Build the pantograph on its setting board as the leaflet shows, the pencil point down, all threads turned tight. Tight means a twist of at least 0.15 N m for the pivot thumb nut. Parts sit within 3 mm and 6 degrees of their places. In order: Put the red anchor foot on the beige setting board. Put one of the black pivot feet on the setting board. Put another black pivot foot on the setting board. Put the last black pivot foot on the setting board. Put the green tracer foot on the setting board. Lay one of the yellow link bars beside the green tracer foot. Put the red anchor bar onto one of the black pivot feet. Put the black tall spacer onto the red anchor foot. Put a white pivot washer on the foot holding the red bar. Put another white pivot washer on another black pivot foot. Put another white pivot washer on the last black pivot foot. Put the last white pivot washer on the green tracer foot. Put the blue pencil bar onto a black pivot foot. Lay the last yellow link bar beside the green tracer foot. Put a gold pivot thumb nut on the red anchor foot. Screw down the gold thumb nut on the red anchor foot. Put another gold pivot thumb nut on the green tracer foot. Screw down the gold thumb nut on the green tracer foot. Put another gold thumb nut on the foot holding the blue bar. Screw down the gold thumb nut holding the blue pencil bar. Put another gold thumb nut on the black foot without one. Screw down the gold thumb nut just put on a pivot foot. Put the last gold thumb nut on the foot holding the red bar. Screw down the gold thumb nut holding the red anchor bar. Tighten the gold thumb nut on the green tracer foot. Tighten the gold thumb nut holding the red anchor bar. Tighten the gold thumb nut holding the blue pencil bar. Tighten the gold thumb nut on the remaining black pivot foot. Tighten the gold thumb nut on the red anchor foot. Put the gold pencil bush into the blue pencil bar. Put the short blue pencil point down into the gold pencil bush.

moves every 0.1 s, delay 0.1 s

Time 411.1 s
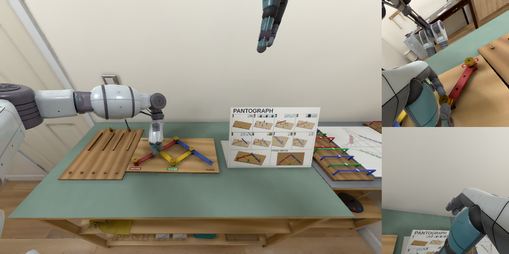C539 R552509359500600500545500589119t521486652i530630654m506630655e626498272 L455632365501600503503497600008t525463633i527423634m509446579e375544330

L500502498500553503500e528495519
L500502498500548503500
L500502498501541502500
L500502499501526502500
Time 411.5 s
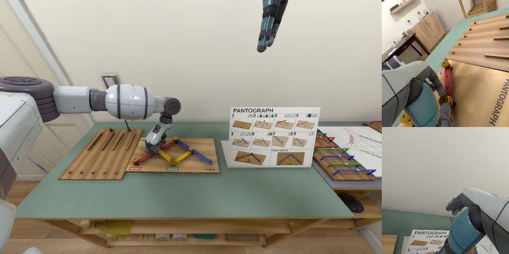C539 R552509359500600500545500589119t521486652i530630654m506630655e626498272 L455631364501600502564498577009t526463633i527423634m509444578e382543336

L500502499501512501500
hold
hold
L501502500501500501500
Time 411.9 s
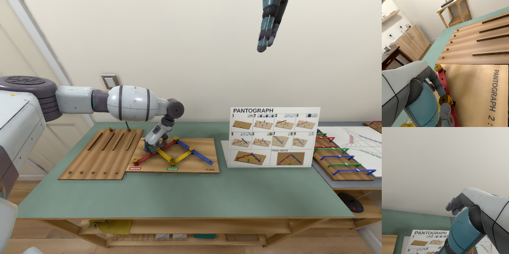C539 R552509359500600500545500589119t521486652i530630654m506630655e626498272 L455631363501600502572498570009t526463633i527423634m509444578e383542336

hold
hold
Lt499497499i500503499
L501502500501499500500t500501500i500501500e500497500
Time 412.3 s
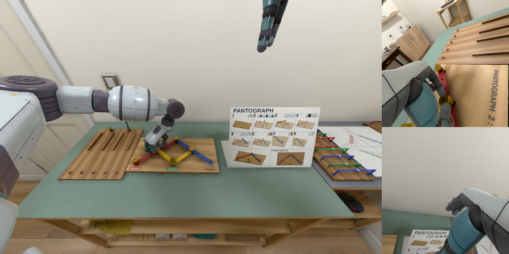C539 R552509359500600500545500589119t521486652i530630654m506630655e626498272 L455631364500600502572498570009t526463633i527423634m509444578e383542336

Li500499500
L500501500501500500500t500501500
Lt500501500i500499500
L500499500t500502500i500499500
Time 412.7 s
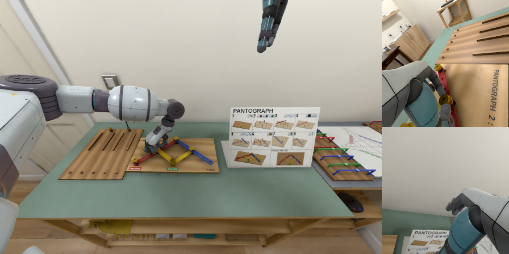C539 R552509359500600500545500589119t521486652i530630654m506630655e626498272 L455632363501600502572498570011t526464633i527422634m509444578e383542336

L500488501t500505500i499495500m500500501
L500475501t499506500i499492500m500501506
L500467500t499503500i499494500m500500507
L500470499m500500507e497487498
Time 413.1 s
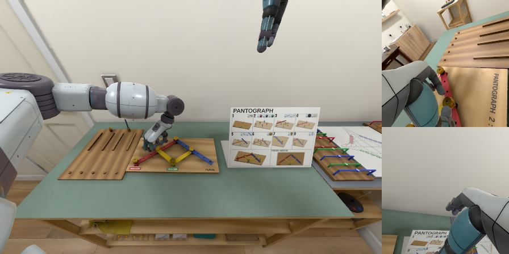C539 R552509359500600500545500589119t521486652i530630654m506630655e626498272 L455624364501600503572498570020t525470633i526415635m509445583e382539335

L500481500m500500507
Lm500501506
L500500500m500501505
Lm500501503
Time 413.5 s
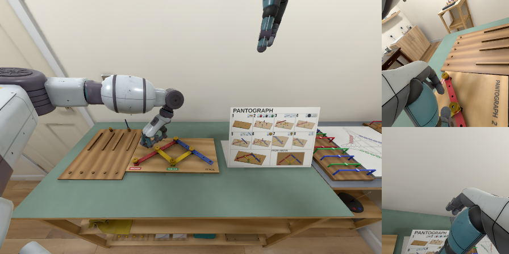C539 R552509359500600500545500589119t521486652i530630654m506630655e626498272 L455619363501600503572498570019t525469633i526414635m509445591e381537335

hold
Lt500501502i499499503m500500502
Lt500507510i500490512m499499514
Lt501521519i501473519m498485539
Lt499534518i505463515m499450556
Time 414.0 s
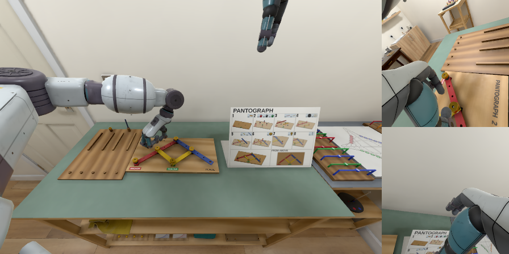C539 R552509359500600500545500589119t521486652i530630654m506630655e626498272 L455619363501600503572498570026t525473639i525408643m508446601e381537335

Lt499534510i508469507m501434547
Lt498523501i507486501m502446522
Lt498510498m502467503
Lt498505499i502498500m501485499
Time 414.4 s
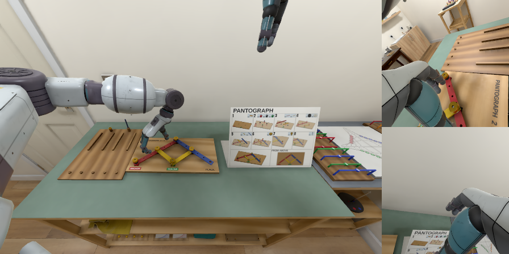C539 R552509359500600500545500589119t521486652i530630654m506630655e626498272 L455619363501600503572498570113t523510653i533372654m508381655e381537335

Lt498503499
hold
hold
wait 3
L501492499500495500500t500492501i500503500m500503500
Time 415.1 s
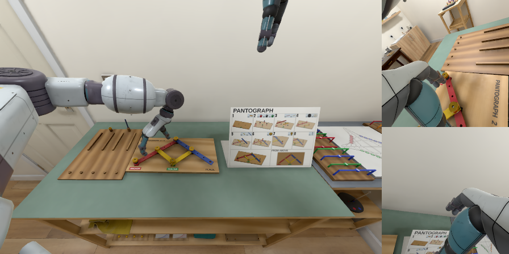C539 R552509359500600500545500589119t521486652i530630654m506630655e626498272 L455619363501600503572498570119t521514652i534372654m509370654e381537335

L503485497500488500500t500488501i500507500m500507500
L506484495500477500500t500486501i500509500m500510500
L508490493500469499500t500488500i500508499m500511500e494499496
L509495492499464499500t500489500i500507499m500511500e491500494
